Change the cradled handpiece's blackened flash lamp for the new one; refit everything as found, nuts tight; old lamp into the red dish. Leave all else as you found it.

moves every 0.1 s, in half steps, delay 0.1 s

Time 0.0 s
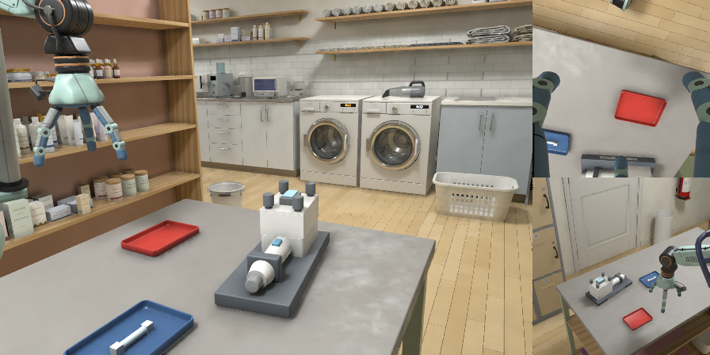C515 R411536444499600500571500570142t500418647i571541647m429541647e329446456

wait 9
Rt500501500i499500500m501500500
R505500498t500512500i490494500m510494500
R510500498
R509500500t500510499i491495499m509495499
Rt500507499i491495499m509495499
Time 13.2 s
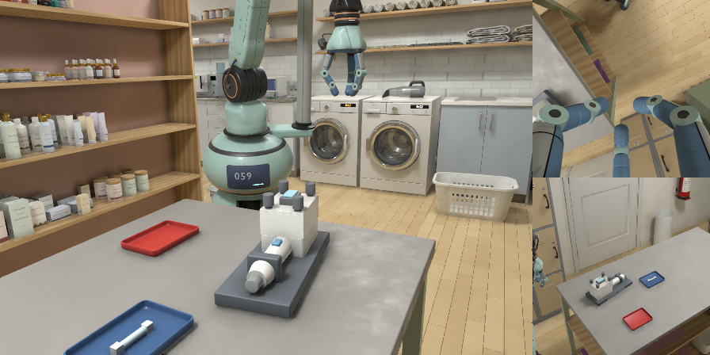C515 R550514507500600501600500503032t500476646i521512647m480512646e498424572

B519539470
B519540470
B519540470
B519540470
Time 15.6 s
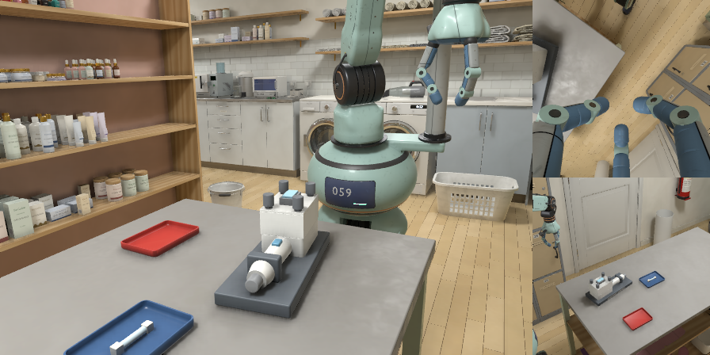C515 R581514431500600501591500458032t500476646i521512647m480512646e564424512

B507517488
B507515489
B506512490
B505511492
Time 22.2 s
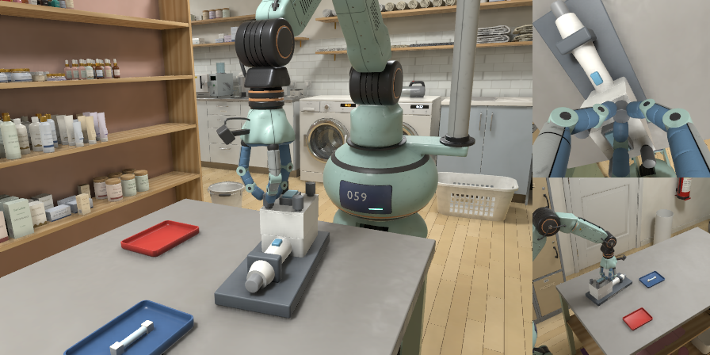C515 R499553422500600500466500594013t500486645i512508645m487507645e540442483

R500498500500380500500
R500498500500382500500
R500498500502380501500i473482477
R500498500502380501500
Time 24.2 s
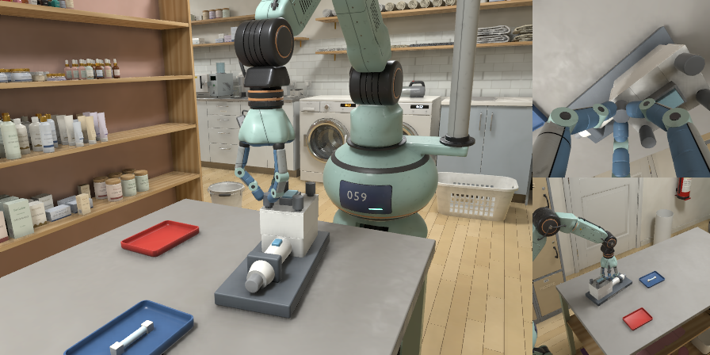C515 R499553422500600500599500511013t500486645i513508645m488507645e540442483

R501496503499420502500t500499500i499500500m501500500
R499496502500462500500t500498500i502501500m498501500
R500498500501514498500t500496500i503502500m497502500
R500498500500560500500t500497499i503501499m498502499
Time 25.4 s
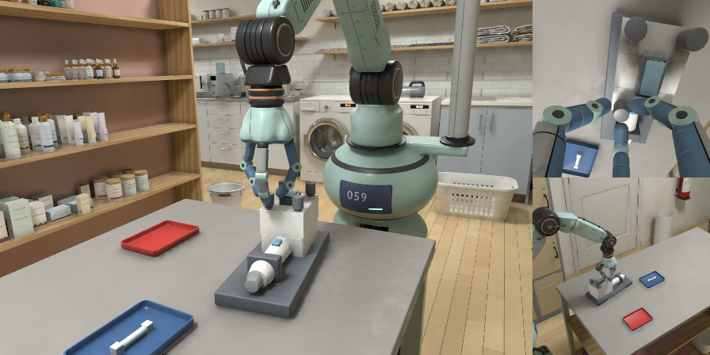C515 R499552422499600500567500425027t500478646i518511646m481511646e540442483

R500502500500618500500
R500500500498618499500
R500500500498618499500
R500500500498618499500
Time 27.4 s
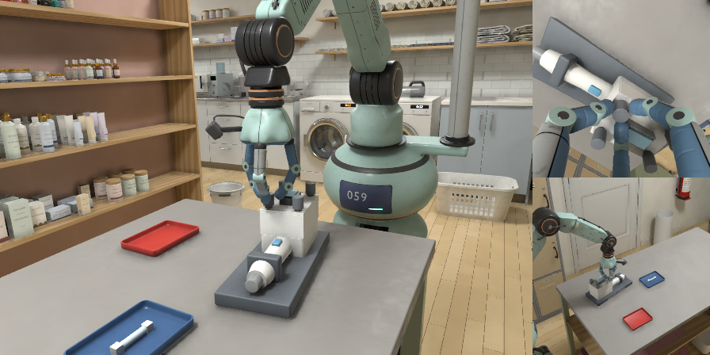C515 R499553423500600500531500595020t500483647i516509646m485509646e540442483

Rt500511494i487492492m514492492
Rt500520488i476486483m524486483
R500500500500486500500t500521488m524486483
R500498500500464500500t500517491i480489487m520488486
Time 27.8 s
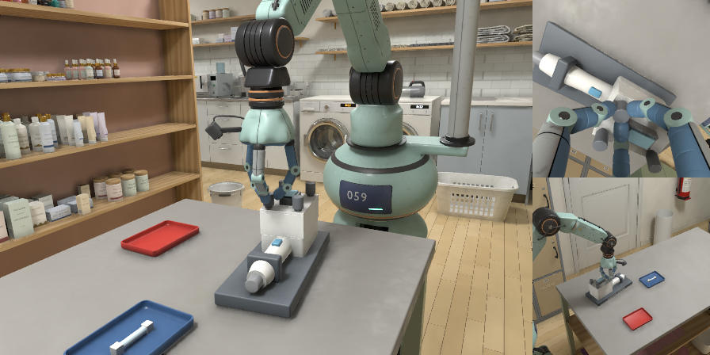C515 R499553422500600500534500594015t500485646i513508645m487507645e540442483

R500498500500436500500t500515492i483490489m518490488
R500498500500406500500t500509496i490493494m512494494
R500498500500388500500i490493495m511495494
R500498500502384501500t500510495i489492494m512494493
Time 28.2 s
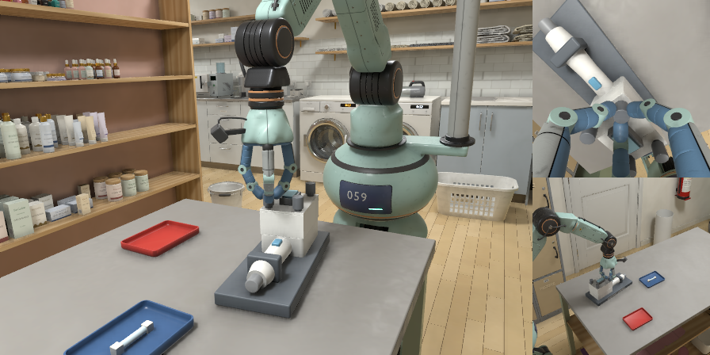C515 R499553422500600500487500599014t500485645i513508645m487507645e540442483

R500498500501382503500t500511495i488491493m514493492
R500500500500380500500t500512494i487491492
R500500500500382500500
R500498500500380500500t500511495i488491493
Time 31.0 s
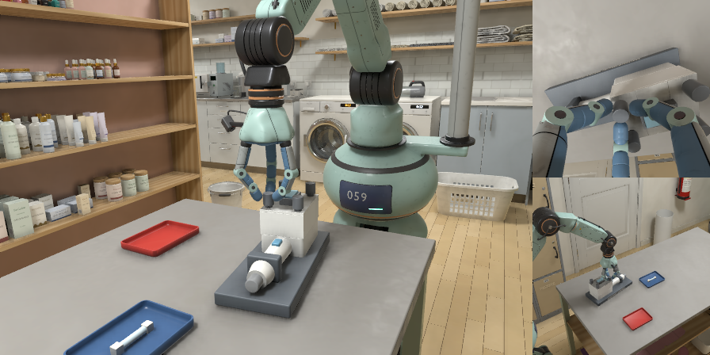C515 R499552423500600500596500527022t500480646i516510645m483509645e540442483

R501500498500620500500i502501501m498502501
R500500500500618500500i502501501
R500500500500618500500
R500500500498618499500t500499500
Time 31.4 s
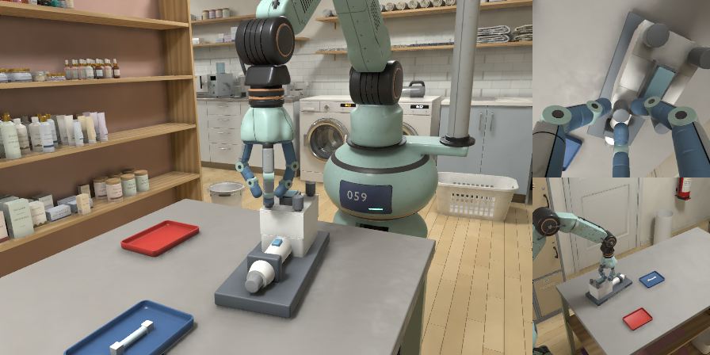C515 R499552423500600500582501442027t500478646i518511646m482511646e540442483

R500500500498618499500
R500500500500618500500
R500500500500620500500
R500500500498618499500
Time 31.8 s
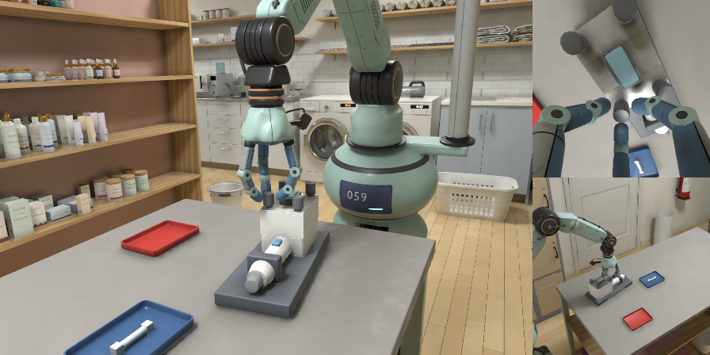C515 R499552423499600500506500400028t500478646i519511646m481511646e540442483

R500500500498618499500
R500500500498618499500
R500500500500620500500
R500500500500620500500
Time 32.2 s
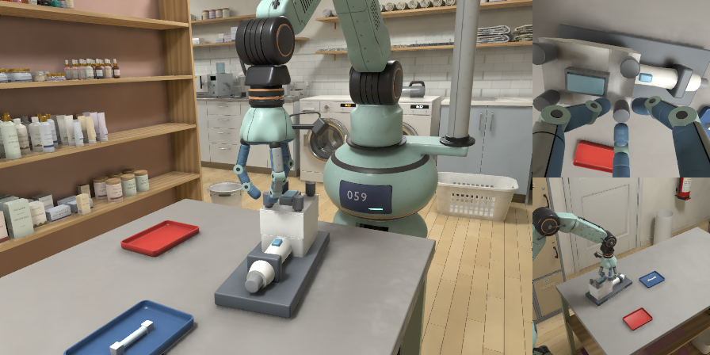C515 R499552422500600500426500432028t500478646i519511646m481511646e540442483

R500500500498618499500
R500500500498618499500
R500500500498620499500
R500500500500620500500
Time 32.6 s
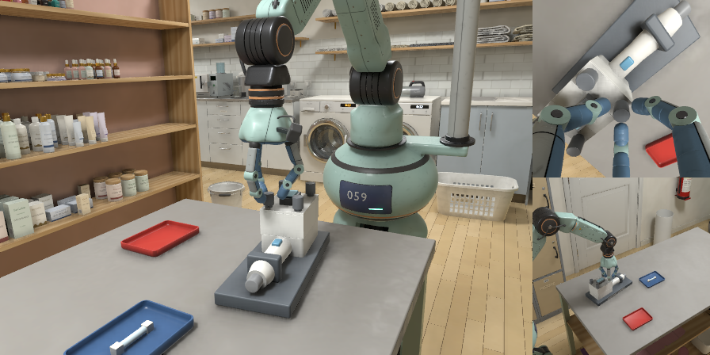C515 R499552423500600500400500505028t500478646i519511646m481511646e540442483

R500500500500618500500
R500500500500618500500
R500500500498618499500
R500500500498618499500
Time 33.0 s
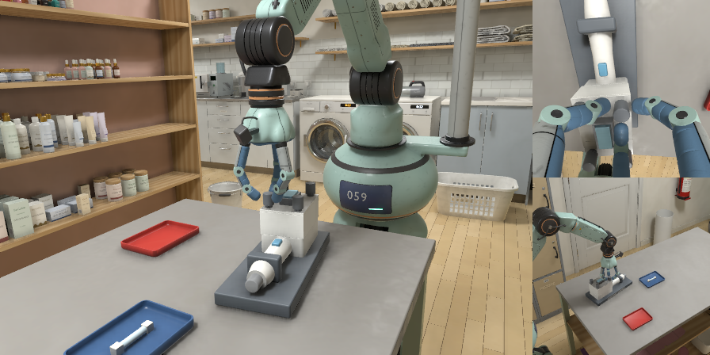C515 R499552423500600500442500581028t500478646i519511646m481511646e540442483

R500500500500606500500t500504500i496497500m503498500
R500502500500578500500
R500504500500548500500t500504500i496497500m503498500
R500502500500520500500t500504500i497498500m503498500
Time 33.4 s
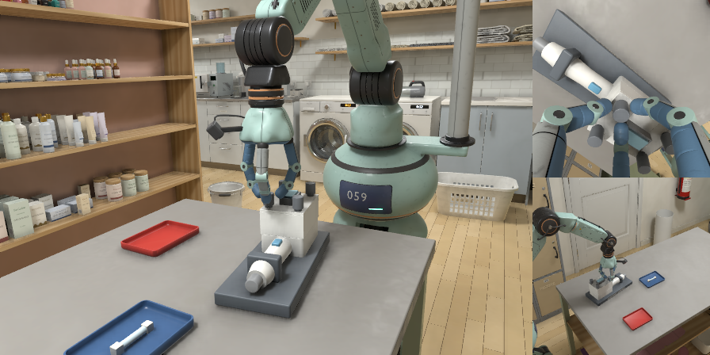C515 R499552423500600500519500598025t500479646i517510647m482510646e540442483

Rt500501500i498499499m502499500
Rt500505498i492495496m507496497
R500500500500500500500t500508496i488493493m511494494
R500500500500488500500t500505498i492495496m507496497
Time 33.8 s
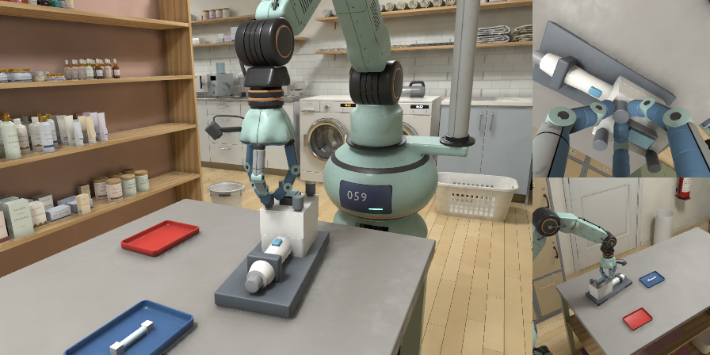C515 R499553423500600500533500594017t500483646i514508646m486508646e540442483

R500498500500466500500t500505497i491495495m507496496
R500498500500436500500t500507497i490494495m509496495
R500500500502406501500
R500498500501388503500i489493494m510496495
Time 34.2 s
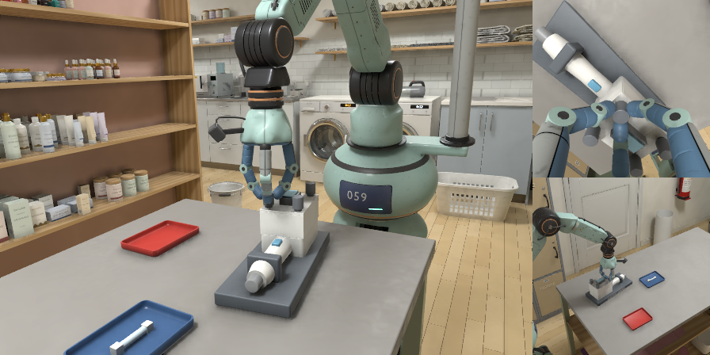C515 R499553423500600500498500600015t500484645i513508646m486507645e540442483

R500498500500382500500t500508496i488492493m512495494
R500498500500382500500t500510495i487491492m513494493
R500498500500380500500i486491491m514494492
R500498500502380501500
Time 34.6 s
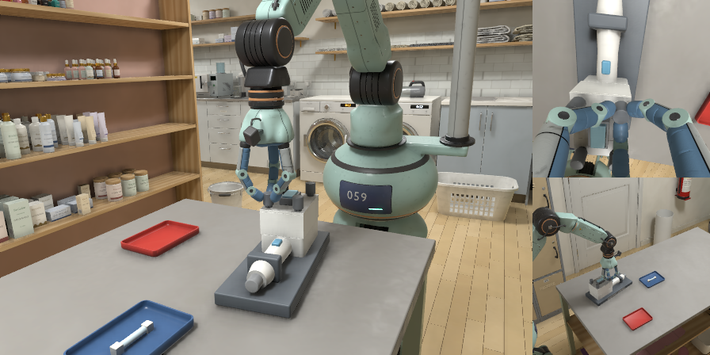C515 R499553422499600500421500562014t500484645i513508646m486507645e540442483

R500498500502382501500
R500498500500384500500
R500498500500382500500
R500498500502380501500
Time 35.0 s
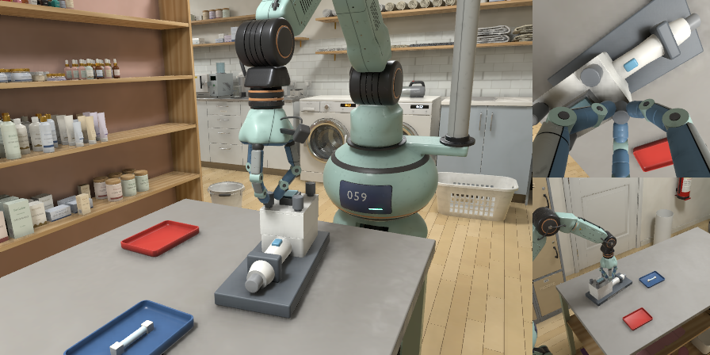C515 R499553422500600500402500478014t500484645i513508645m487507645e540442483

R502498501502380501500
R500498500502382501500
R500500500500382500500
R500500500500380500500
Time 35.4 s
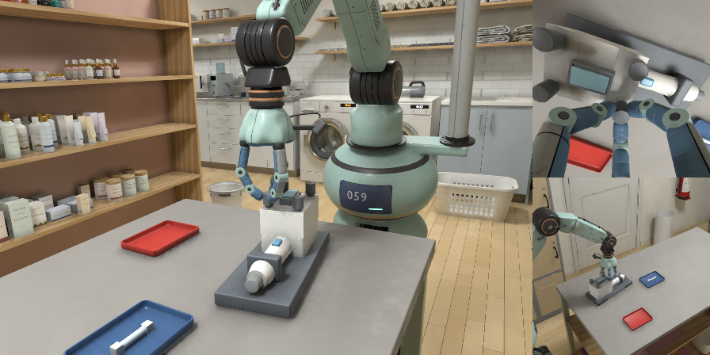C515 R499553422499600500457500410014t500485645i512508645m487507645e540442483

R499498502502380501500
R500498500502382501500i487490492m514495493
R500500500502382501500
R499500502500382500500
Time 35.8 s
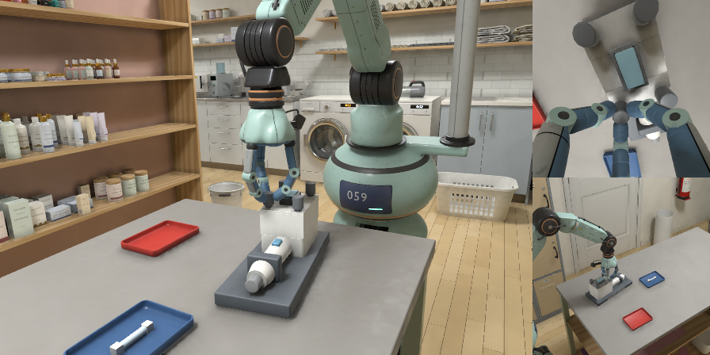C515 R499553422500600500544500410014t500485645i513508645m487507645e540442483

R500500500500382500500
R500500500502380501500
R500500500502382501500
R500500500500382500500
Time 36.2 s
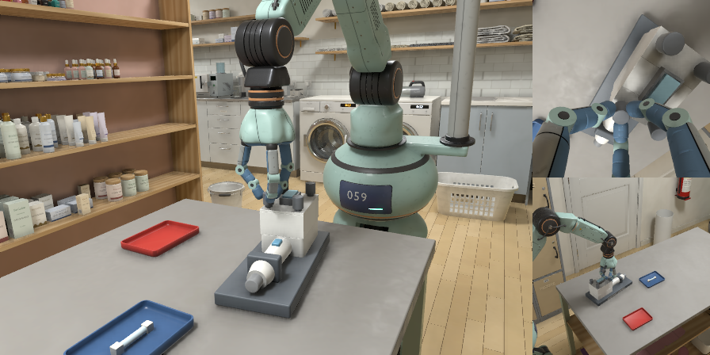C515 R499553422500600500595500467014t500485645i513508645m487507645e540442483

R500500500500380500500
R500498500499396502500t500505498i493495496m507497497
R500496500499422502500t500499500i499500500m501500500
Rt500498500i502501500m498501500
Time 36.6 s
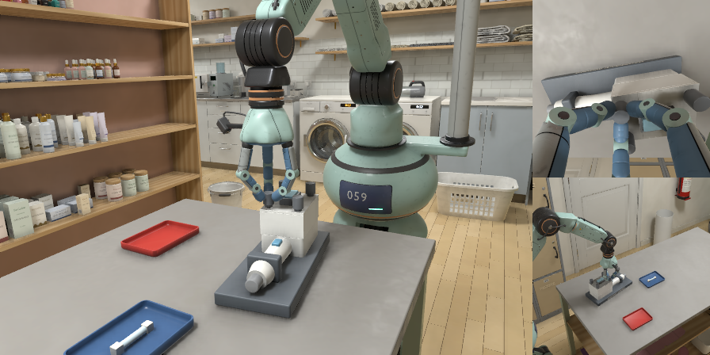C515 R499553422500600500583500556015t500484645i513508646m486507645e540442483

R500498500500512500500t500496500i503501500m497502500
R500498500500558500500
R500500500500596500500t500499500
R500500500500612500500t500499500i503502500m498501500
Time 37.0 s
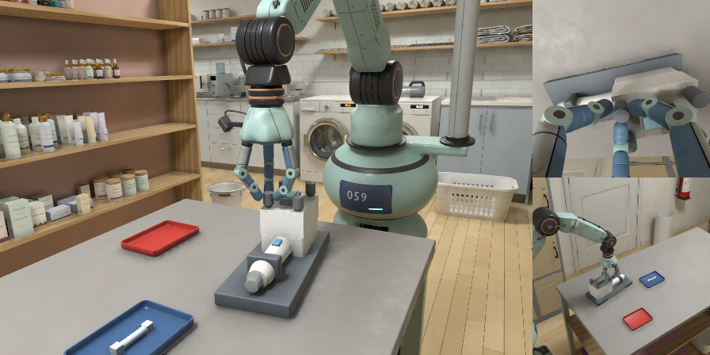C515 R499552422499600500592501538022t500480646i516509646m484509646e541442483

R500500500498618499500t500498501m498502501
R500500500498618499500
R500500500498618499500t500498501i502501501m498501501
R500502500498616499500
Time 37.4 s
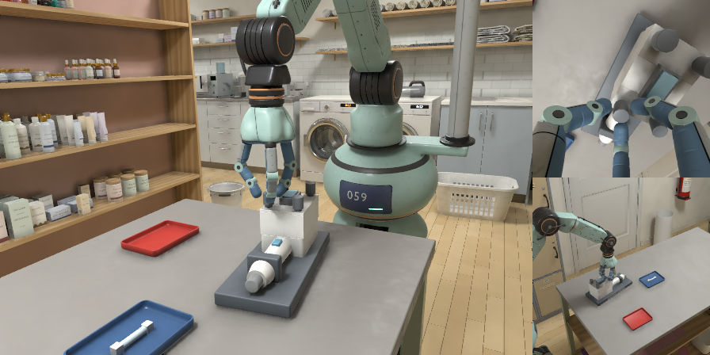C515 R499552422499600500588501452026t500479646i518511646m482511646e541442483

R500502500501618498500
R499500502501618498500
R500500500498618499500
R500500500498604499500t500505500i495497500m504498500
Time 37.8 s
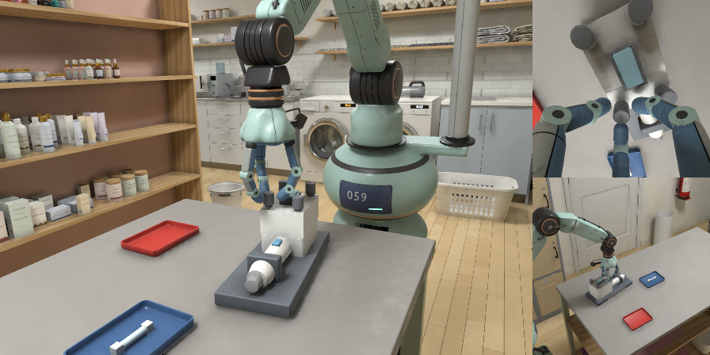C515 R499552423500600500518500402028t500478647i519511647m481511647e540442483

R500502500500578500500
R500504500500548500500t500505500i495497500m505498500
R500502500500520500500t500501499i498499499m502499499
Rt500506498i493496497m507496497
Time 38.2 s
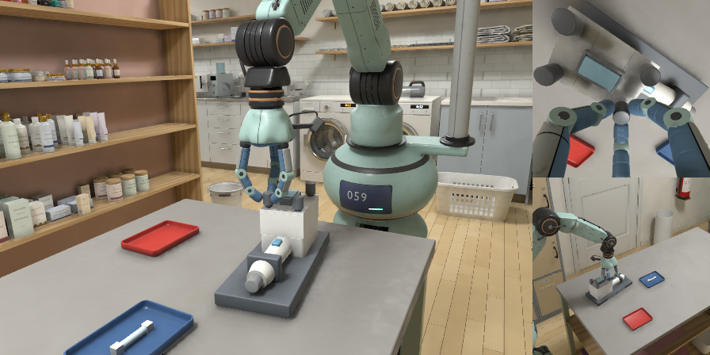C515 R499553423500600500469500405019t500483647i515509647m484509647e540442483

R500500500500500500500t500510495i487492493m513493493
Rt500509496i488493494m511493494
R500498500500488500500
R500498500500466500500
R500498500500434500500i489493493m511494494
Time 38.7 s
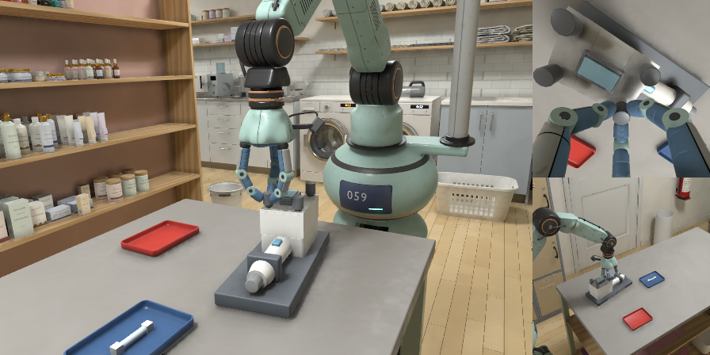C515 R499553423500600500470500405015t500485646i513508646m486507646e540442483

R500498500500404500500t500508496m512495494
R500498500500390500500t500509496i488492493m513494493
R500496500502384501500t500511495i487491492m515493492
R500496500501382503500i486491491m516493491
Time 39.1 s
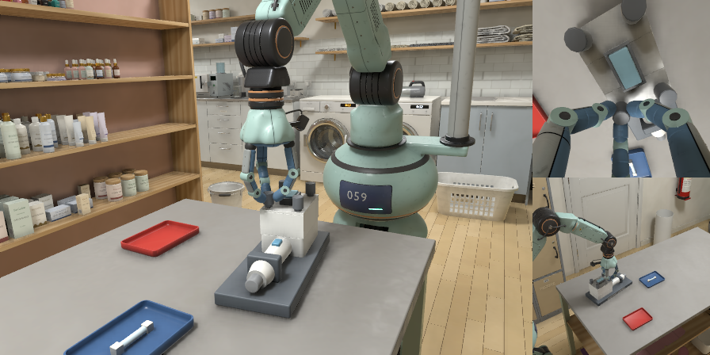C515 R499553423500600500534500406014t500485646i513508646m486507646e540442483

R500496500500382500500
R500496500500382500500
R500494500500382500500
R502494501502382501500
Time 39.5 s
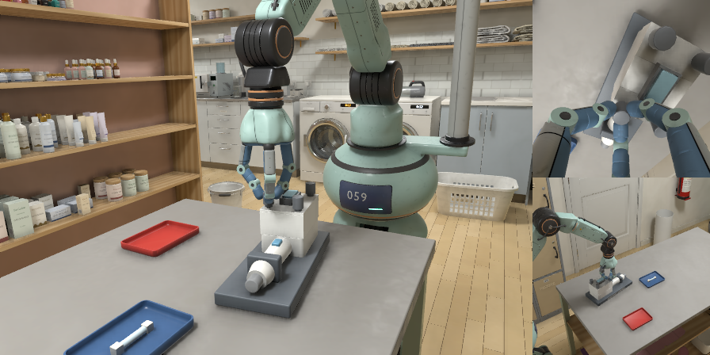C515 R499553423500600500595500467014t500485646i513508646m486507646e540442483

R500494500502382501500
R500494500500396500500
R500500500500422500500
R500500500500452500500
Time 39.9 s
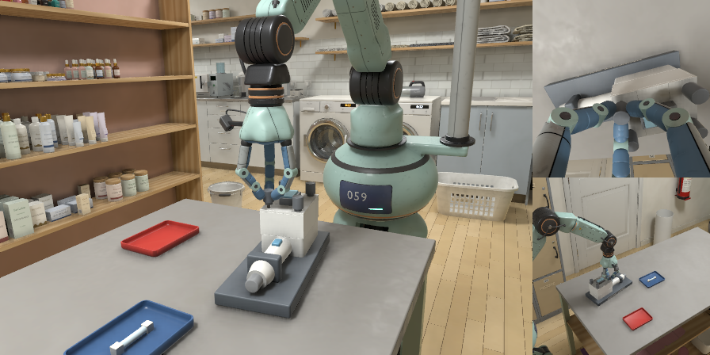C515 R499552422500600500587500550014t500485646i513508646m487507646e540442483

R500500500500480500500
hold
R500502500500500500500
hold
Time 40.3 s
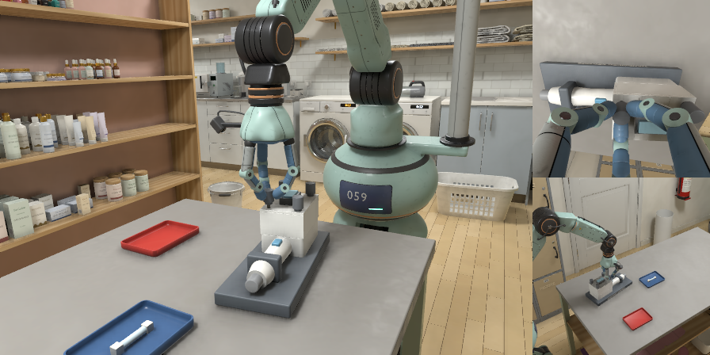C515 R499552422500600500574500568014t500485646i513508646m487507646e540442483

R500488500500506500500
R500468500500516500500
R492466498500534500500
R480482495500558500500
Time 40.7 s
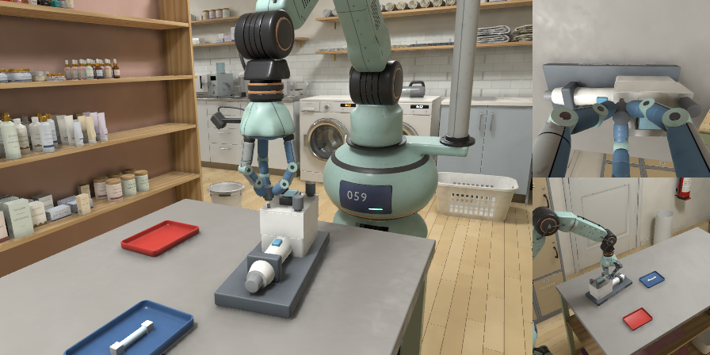C515 R499549422500600500577500563014t500485646i513508646m487507646e541441484

R469502490500584500500
R463524484500602500500
R460538485498610499500
R462542486498614499500
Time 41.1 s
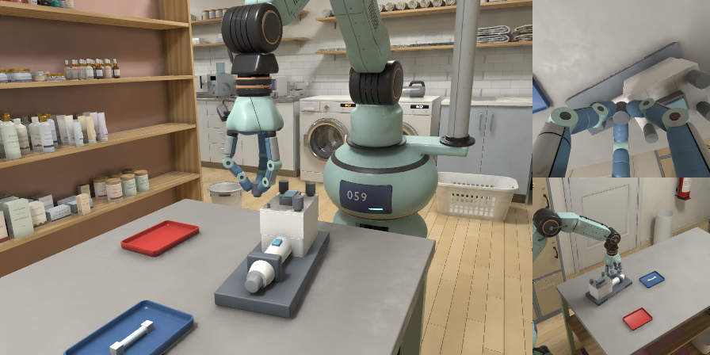C515 R493549420500600501600500510014t500485646i513508646m487507645e538444482

R464542487500616500500
R466544488499614502500
R466546488499616502500
R468546489498616499500
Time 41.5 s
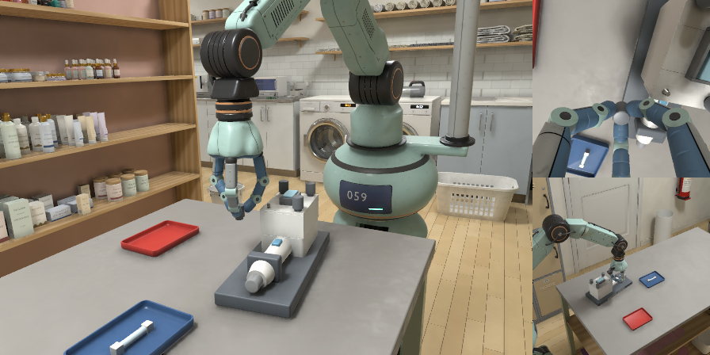C515 R485558417500600501572501431014t500485646i513507646m487507645e532453478

R469548490498616499500
R472550489499616502500
R478550489499612502500t500512494i486491492m515494492
R483552494497610501500
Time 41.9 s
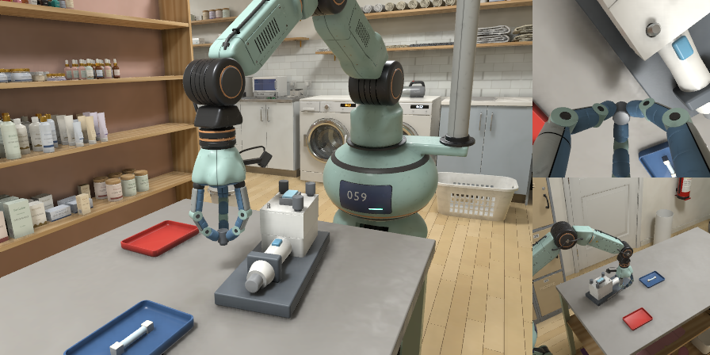C515 R479567415500600501503501400014t500485646i513507646m487507645e526462473

R490550497498586499500
R496542498498542499500
R498528499
hold
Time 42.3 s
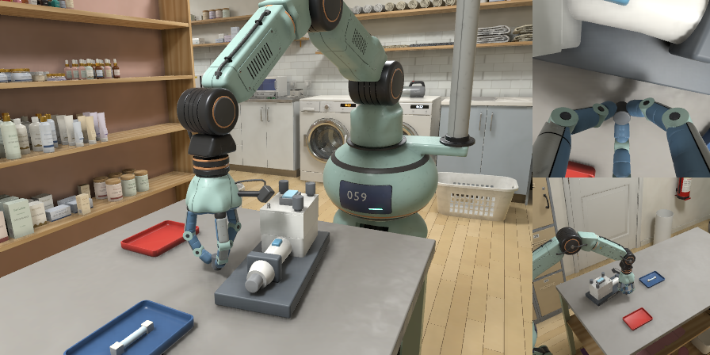C515 R476578414500600500438500421014t500486646i514507646m487508646e523470471

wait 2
Rt500506497i492496496m507496496
Rt500501500i499500500m501500500
Rt500498500i502501500m498501500
R500502500t500496500i503502500m497502500
Rt500493500i506503500m494503500
